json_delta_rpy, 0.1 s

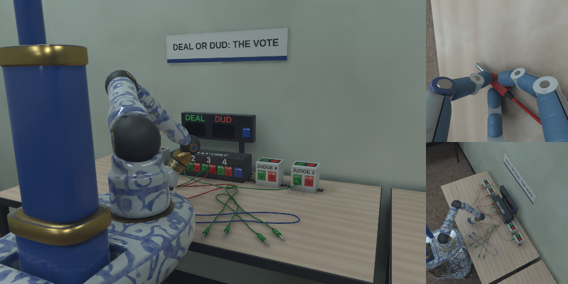R 378 217 13, -46 43 -78, 58 -52 -63, 12, tips 0 -16 145, 12 3 144, -13 4 143. Base. Camera -572 -509 489, 88 43 -21, 44 -90 -2

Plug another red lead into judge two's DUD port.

{"arm": {"position": {"x": 0.1, "y": 0.0, "z": 6.1}, "grip": 0.00}}
